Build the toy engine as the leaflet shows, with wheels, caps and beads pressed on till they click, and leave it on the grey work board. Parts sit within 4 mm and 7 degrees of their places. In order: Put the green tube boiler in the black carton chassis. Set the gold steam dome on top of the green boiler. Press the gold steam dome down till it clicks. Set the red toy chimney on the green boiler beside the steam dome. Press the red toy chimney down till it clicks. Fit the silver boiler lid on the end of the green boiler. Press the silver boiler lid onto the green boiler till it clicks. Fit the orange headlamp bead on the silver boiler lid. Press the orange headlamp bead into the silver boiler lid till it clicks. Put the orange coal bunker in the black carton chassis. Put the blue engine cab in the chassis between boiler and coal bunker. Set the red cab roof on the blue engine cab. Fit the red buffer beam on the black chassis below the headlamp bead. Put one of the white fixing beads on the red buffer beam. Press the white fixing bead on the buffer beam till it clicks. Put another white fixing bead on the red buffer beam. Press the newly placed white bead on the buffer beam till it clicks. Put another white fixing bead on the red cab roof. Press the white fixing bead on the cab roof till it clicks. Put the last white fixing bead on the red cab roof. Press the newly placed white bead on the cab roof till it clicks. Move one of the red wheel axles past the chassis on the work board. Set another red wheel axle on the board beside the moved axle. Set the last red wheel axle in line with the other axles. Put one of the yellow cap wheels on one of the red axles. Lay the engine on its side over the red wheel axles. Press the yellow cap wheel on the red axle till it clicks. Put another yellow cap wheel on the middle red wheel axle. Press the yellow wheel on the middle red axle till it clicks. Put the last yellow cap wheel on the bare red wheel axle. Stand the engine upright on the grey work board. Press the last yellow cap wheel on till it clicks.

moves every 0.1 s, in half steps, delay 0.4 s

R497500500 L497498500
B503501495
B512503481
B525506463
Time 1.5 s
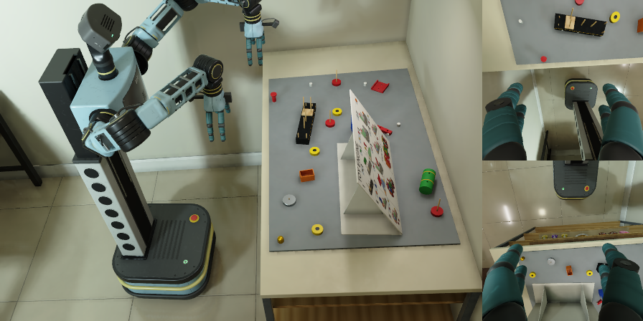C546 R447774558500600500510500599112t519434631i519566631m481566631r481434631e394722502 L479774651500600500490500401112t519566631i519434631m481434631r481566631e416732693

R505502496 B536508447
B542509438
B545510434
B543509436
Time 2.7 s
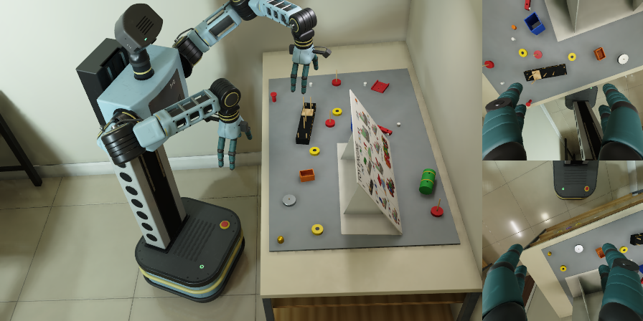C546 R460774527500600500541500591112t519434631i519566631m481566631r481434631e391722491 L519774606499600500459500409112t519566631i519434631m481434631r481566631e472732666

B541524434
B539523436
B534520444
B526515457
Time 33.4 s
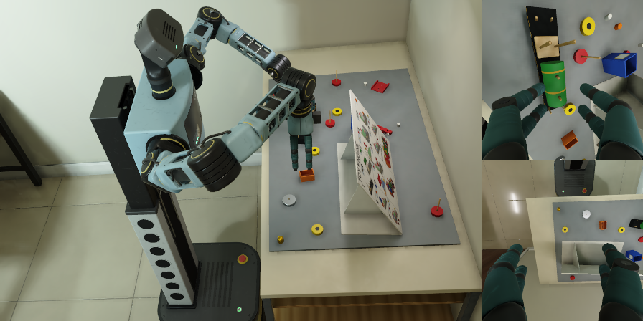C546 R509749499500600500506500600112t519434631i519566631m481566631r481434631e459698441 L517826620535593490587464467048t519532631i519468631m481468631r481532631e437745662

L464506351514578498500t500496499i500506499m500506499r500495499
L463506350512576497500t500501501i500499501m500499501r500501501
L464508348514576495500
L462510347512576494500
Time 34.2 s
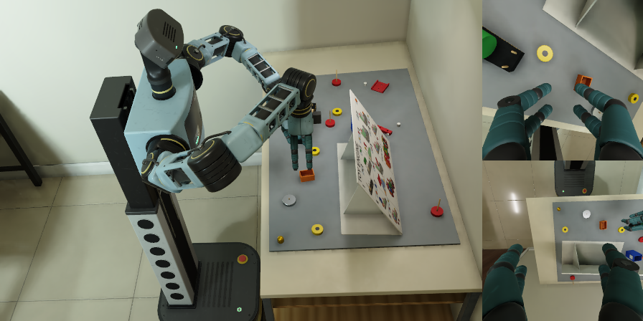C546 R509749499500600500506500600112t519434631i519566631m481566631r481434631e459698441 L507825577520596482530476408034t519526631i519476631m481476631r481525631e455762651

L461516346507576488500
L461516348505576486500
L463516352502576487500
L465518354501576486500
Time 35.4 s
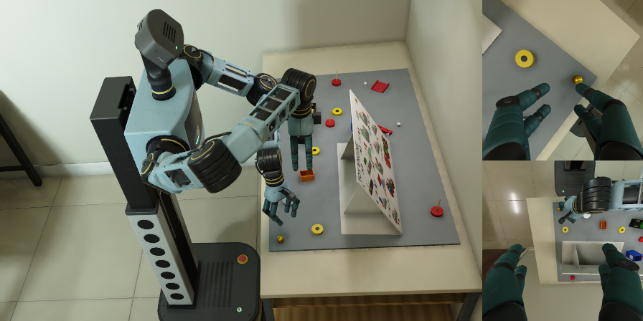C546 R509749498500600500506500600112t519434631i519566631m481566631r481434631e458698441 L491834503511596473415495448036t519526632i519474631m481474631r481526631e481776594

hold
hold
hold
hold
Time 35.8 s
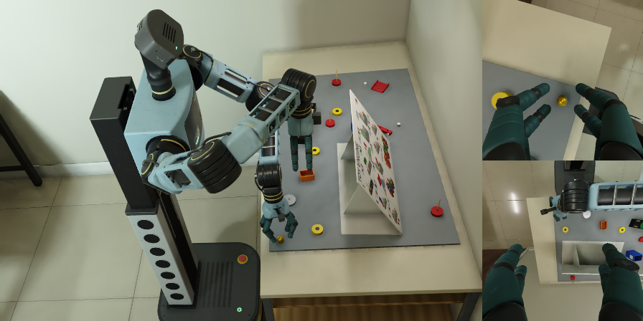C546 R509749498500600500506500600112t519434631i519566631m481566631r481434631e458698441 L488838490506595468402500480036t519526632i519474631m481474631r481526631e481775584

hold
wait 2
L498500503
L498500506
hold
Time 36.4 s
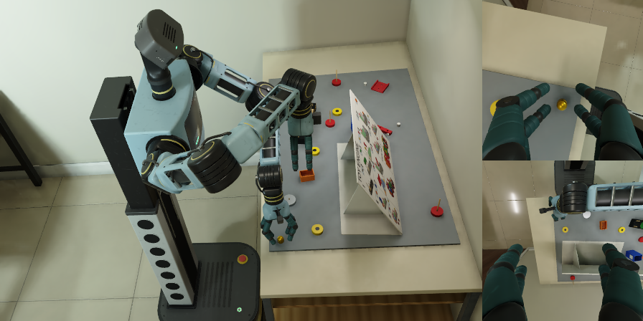C546 R509749498500600500506500600112t519434631i519566631m481566631r481434631e458698441 L488838490505594466401500484036t519526632i519474631m481474631r481526631e481775584

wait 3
L500508503
L500520503
L500536503
L500546503t500493499i500506500m500506500r500493499
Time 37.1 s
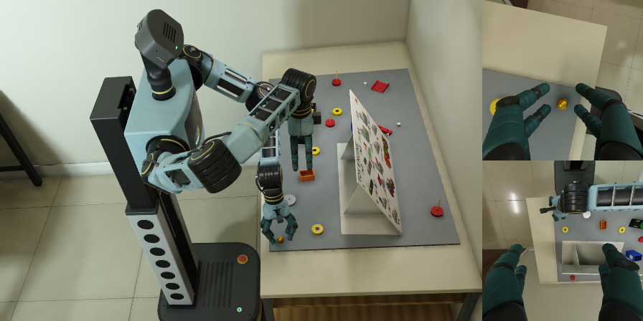C546 R509749498500600500506500600112t519434631i519566631m481566631r481434631e458698441 L488838490505594466401500484036t519526632i519474631m481474631r481526631e481775584

L500542503t500487499i500512500m500512500r500487499
L499530502498502499500t500487500r500488500
Lt500490500i500512500m500512500r500489500
L498506503t500499499i500503499m500504499r500497499
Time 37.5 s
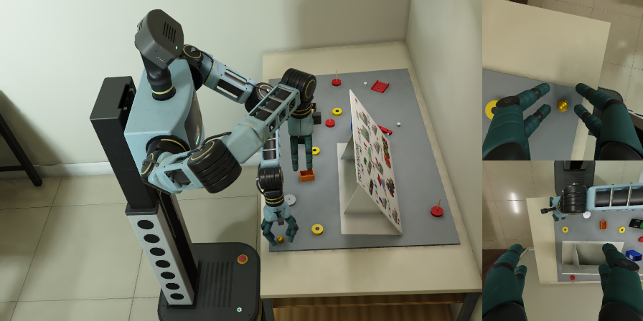C546 R509749498500600500506500600112t519434631i519566631m481566631r481434631e458698441 L488842490505594467401500484036t519526632i519474631m481474631r481526631e480776584

Lt500498498i500506497m500508497r500492497
Lt500496497i500508495m500512494r500488494
Lr500488495
Lm500512495
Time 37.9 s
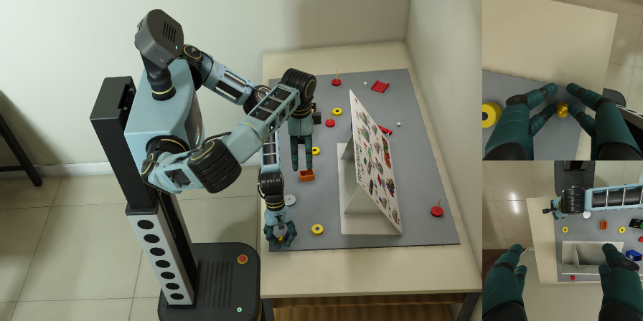C546 R509749498500600500506500600112t519434631i519566631m481566631r481434631e458698441 L488847490505594466401500485010t519512631i519486631m481483632r481516632e479777583

L499500502i500502500
hold
hold
hold
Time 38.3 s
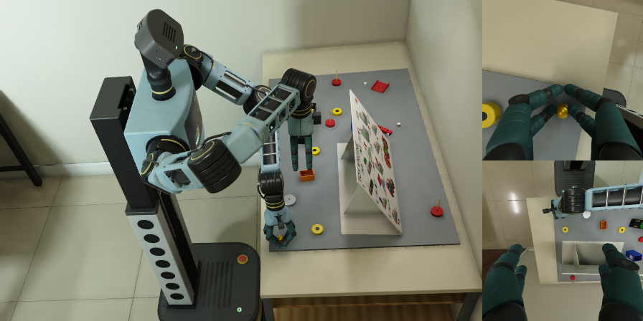C546 R509749498500600500506500600112t519434631i519566631m481566631r481434631e458698441 L488847490505594466401500485000t519509628i519493627m481483630r481516630e479778583

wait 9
L499492502
L499482504
L500466513500498500500
L506454529
L514448561500496500500
L522448594500496500500
L528456623500496500500
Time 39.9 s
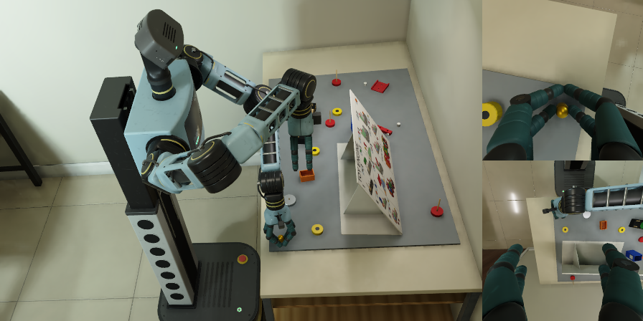C546 R509749498500600500506500600112t519434631i519566631m481566631r481434631e458698441 L488846491505594466401500485000t519509628i519494627m481483630r481516630e479777583

L532462641500496500500
L534468648
L536470649502496501500
L533474650502496501500
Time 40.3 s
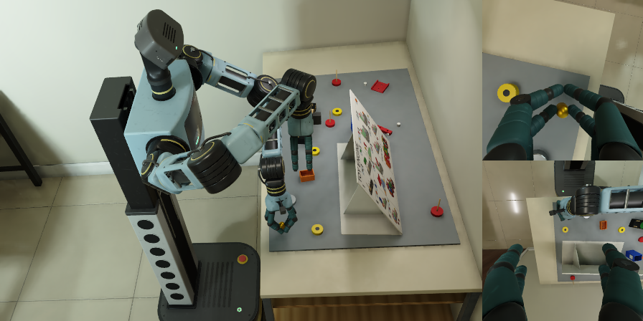C546 R509749498500600500506500600112t519434631i519566631m481566631r481434631e458698441 L491838501506594466402500482000t519509628i519494627m481484630r481516630e482774592

L534474651502496501500
L536476652502496501500
L536478655502496501500
L537480658502496501500
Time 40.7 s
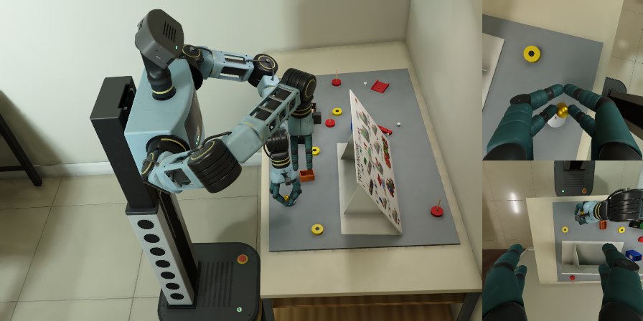C546 R509749498500600500506500600112t519434631i519566631m481566631r481434631e458698441 L496832524507594466402500480000t519509628i519494627m481484630r481516630e482769615

L537480658
L537478658500496500500
L538480656
L538482653500496500500
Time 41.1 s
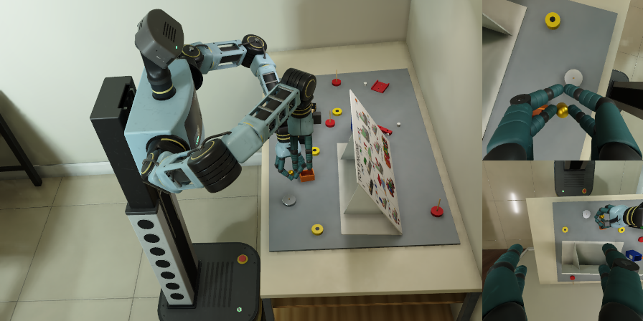C546 R509749498500600500506500600112t519434631i519566631m481566631r481434631e458698441 L502829549508594466402500478000t519509628i519494627m481484630r481516630e474762635

L536484652503496500500
L534484648503496500500
L534486648503494500500
L535488646
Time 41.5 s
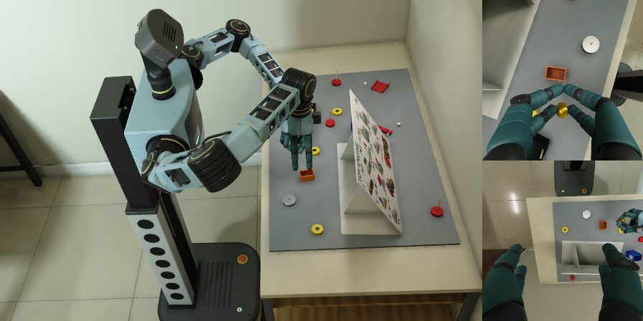C546 R509749498500600500506500600112t519434631i519566631m481566631r481434631e458698441 L508825574508594466403500476000t519509628i519494627m481484630r481516630e461754651

L534492645500496500500
L532498631500496500500
L526504612500496500500
L517508580
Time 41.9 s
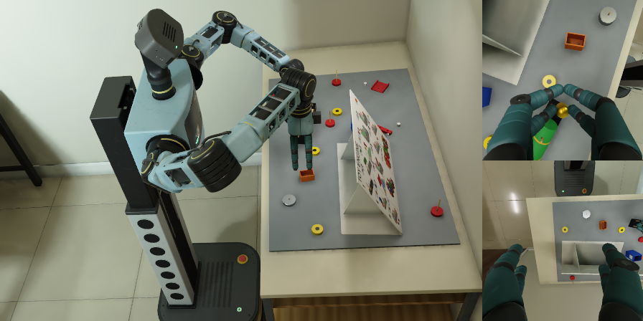C546 R509749499500600500506500600112t519434631i519566631m481566631r481434631e458698441 L514823599509594467404500474000t519509628i519494627m481484630r481516630e450749658

L510508550503496500500
L505504524
hold
hold
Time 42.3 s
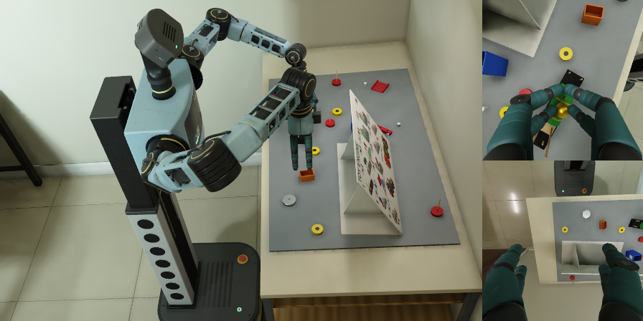C546 R509749499500600500506500600112t519434631i519566631m481566631r481434631e458698441 L520823620509594466404499472000t519509628i519494627m481484630r481515630e445746660

hold
hold
hold
hold
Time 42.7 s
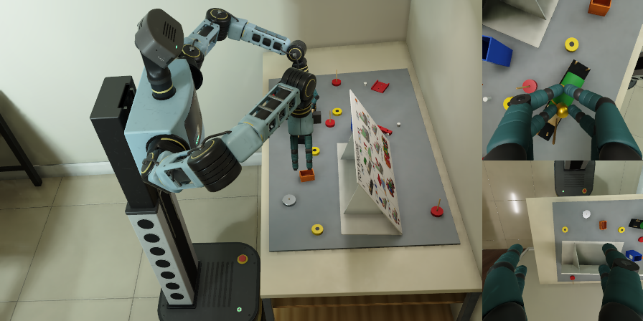C546 R509749499500600500506500600112t519434631i519566631m481566631r481434631e458698441 L521824625510594467405500470000t519509628i519494627m481484630r481515630e445746660

hold
hold
hold
L497498498
L496498495
hold
hold
L498498496
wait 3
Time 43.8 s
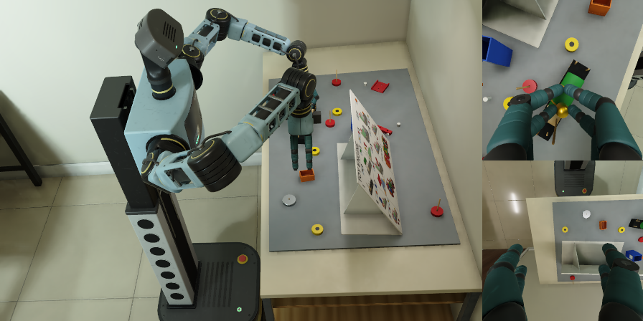C546 R509749499500600500506500600112t519434631i519566631m481566631r481434631e459698441 L521824624510594468405500470000t519509628i519494627m481484630r481515630e445746660

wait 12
L500500497
hold
L502504497
L502508497
L501514496499500502500
L500516497
L497516498
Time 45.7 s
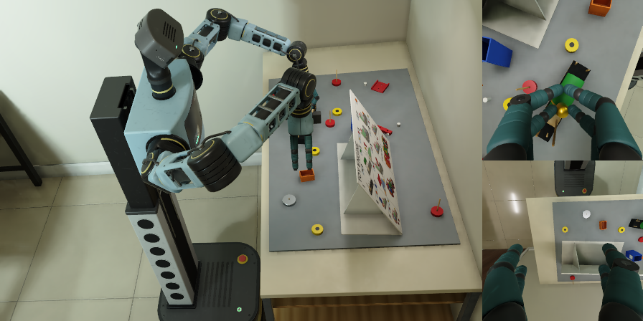C546 R509749499500600500506500600112t519434631i519566631m481566631r481434631e458698441 L521824624510594468405500470000t519509628i519494627m481484630r481515630e445747660

L497514500
hold
hold
Lm500510497
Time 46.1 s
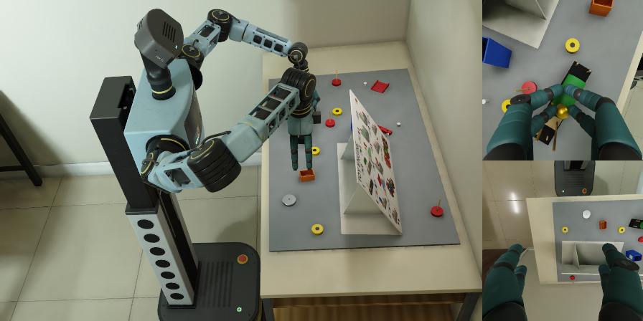C546 R509749498500600500506500600112t519434631i519566631m481566631r481434631e459698441 L521826624510594467405499470000t519509628i519494627m481484630r481516630e446747659

L496502499
hold
hold
hold
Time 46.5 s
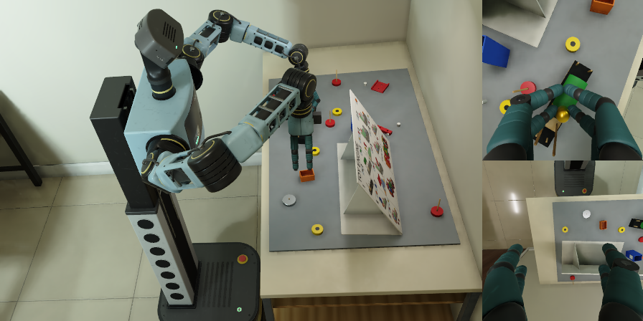C546 R509749499500600500506500600112t519434631i519566631m481566631r481434631e459698441 L521827624509594467405499470000t519509628i519494627m481485629r481515630e447748659

hold
hold
L497500500
L497496500
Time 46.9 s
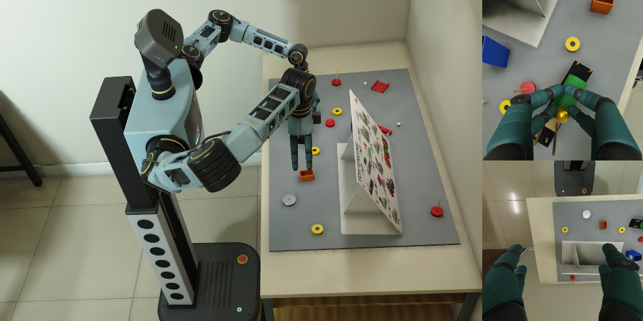C546 R509749498500600500506500600112t519434631i519566631m481566631r481434631e459698441 L521827624510594467405499470000t519509628i519494627m481485630r481515630e446748659

L497494500
L497492500
hold
hold
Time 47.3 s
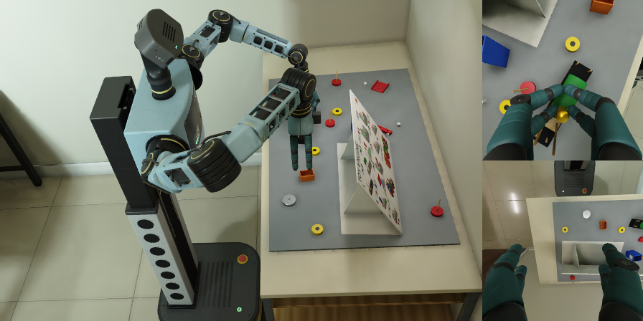C546 R509749498500600500506500600112t519434631i519566631m481566631r481434631e459698441 L521827624510594467405499470000t519509628i519494627m481485630r481515630e446748659

hold
hold
hold
hold
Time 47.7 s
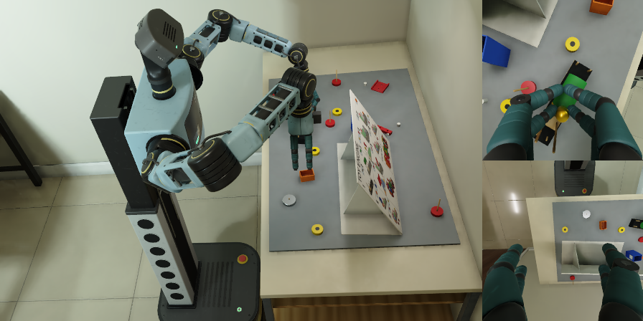C546 R509749499500600500506500600112t519434631i519566631m481566631r481434631e459698441 L521826624509594467405499470000t519509628i519494627m481485630r481515630e446748659

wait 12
L498498496500500497500
hold
L498498493497500498500
L499498494497500498500
L499504494
L500512497
L497516498
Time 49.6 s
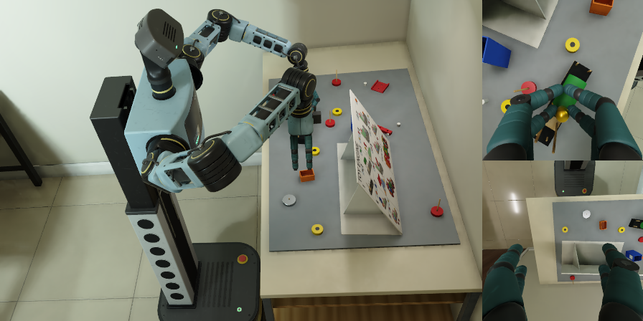C546 R509749499500600500506500600112t519434631i519566631m481566631r481434631e458698441 L521826624510594467405500470000t519509628i519494627m481485630r481515630e446747660

L497514498
L497508498
hold
hold
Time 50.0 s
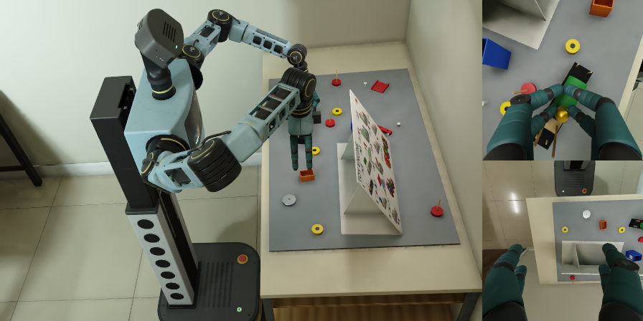C546 R509749499500600500506500600112t519434631i519566631m481566631r481434631e458698441 L521827623511593465405500470000t519509628i519494627m481485630r481515630e446748659

L498500499
hold
hold
hold
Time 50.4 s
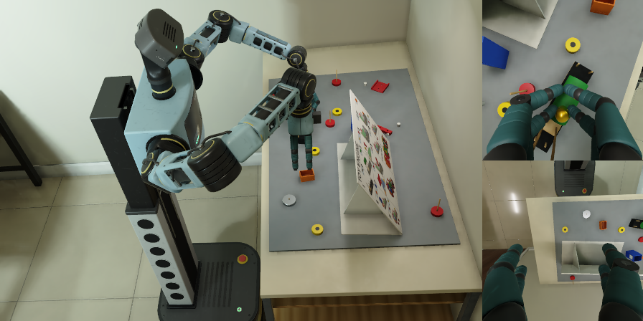C546 R509749499500600500506500600112t519434631i519566631m481566631r481434631e458698441 L521829623511593465405500470000t519509628i519494627m481485630r481515630e446748659

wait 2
Lt500503501i500496501m500506498r500494498
Lt500508502i500490503m500499500r500501500
Lt500512503i500485504m500494501r500506501
Lt500510502m500494501r500507501
Lm500494501r500506501
Lm500497500
Lm500499500r500501500
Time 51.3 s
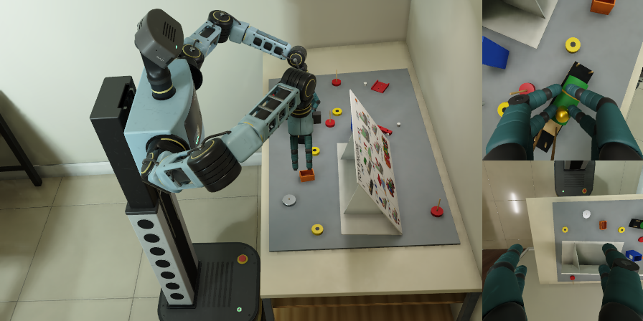C546 R509749499500600500506500600112t519434631i519566631m481566631r481434631e459698441 L521829623511593465405500470008t519513630i519489629m481484630r481516630e446748659

Li500499500
hold
hold
L498490499
L498482499
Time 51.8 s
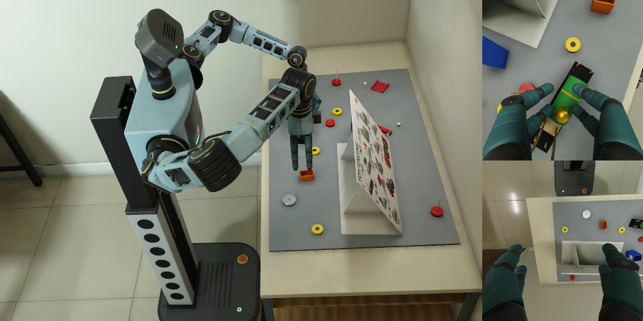C546 R509749499500600500506500600112t519434631i519566631m481566631r481434631e458698441 L521829623511593465405500470027t519521631i519479631m481478631r481522631e446748659

L498472499
L497468500t500495500i500506500m500504500r500495500
L496470502
L496476505498500499500t500495500m500504500
Lt500495500i500506500m500504500r500495500
Lt500495500i500506500m500504500r500496500
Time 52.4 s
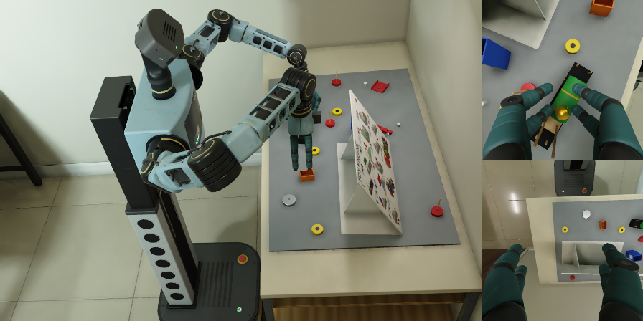C546 R509749499500600500506500600112t519434631i519566631m481566631r481434631e458698441 L521827623511593465405500470027t519521631i519479631m481478631r481522631e446748660

Lt500495500i500506500m500504500r500496500
Lt500495500i500506500m500504500r500496500
Lt500495500i500506500m500504500r500496500
Lt500495500i500506500m500504500r500496500
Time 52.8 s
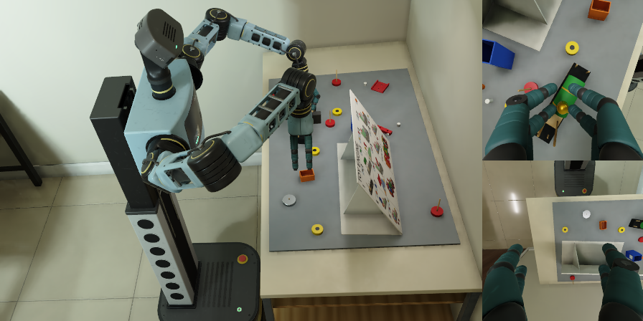C546 R509749499500600500506500600112t519434631i519566631m481566631r481434631e459698441 L521823624512593465405501470013t519515631i519485631m481483631r481516631e444746660

Lt500495500m500504500r500496500
Lt500496500m500504500r500496500
L498502499m500504500r500495500
L498506499m500502500
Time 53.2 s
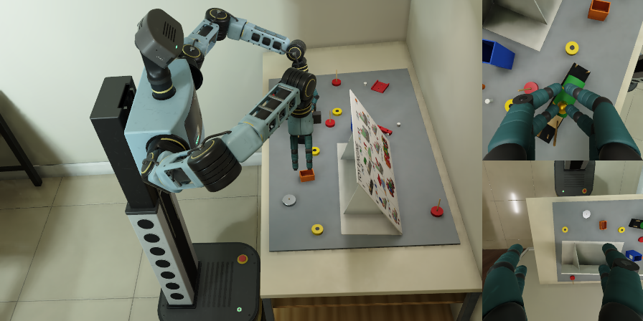C546 R509749499500600500506500600112t519434631i519566631m481566631r481434631e459698441 L521823624512593465405501470000t519509631i519492631m481487631r481512631e444746660

L498512499t500496498i500507497m500503499r500497499
L498516499t500495497i500509496m500504498r500496498
L500522497t500495498r500497498
L500526497
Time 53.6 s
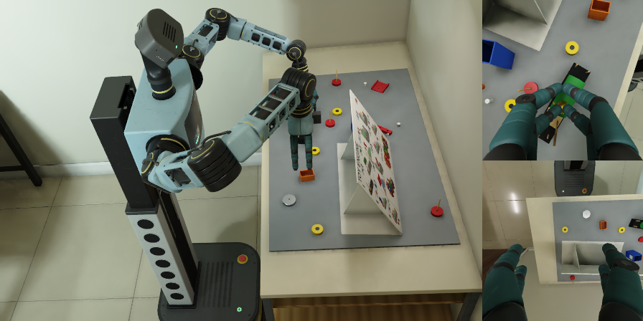C546 R509749499500600500506500600112t519434631i519566631m481566631r481434631e459698441 L521823624511593465405501470000t519506632i519493632m481492631r481507631e444746660

L500530497i500508497r500497499
L500532500i500507497
Lt500496498
hold
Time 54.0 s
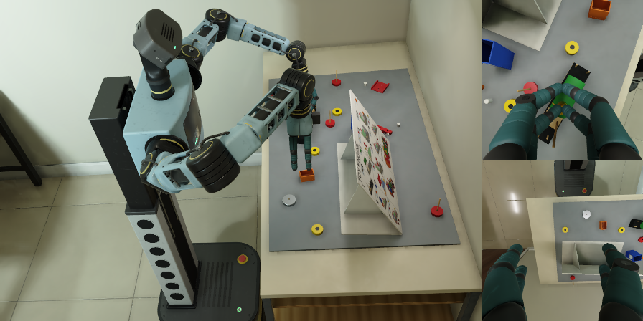C546 R508749498500600500506500600112t519434631i519566631m481566631r481434631e459698441 L521824624512593465405501470000t519506631i519494632m481492630r481506630e445747660

hold
Lt500497498
Li500506497
hold
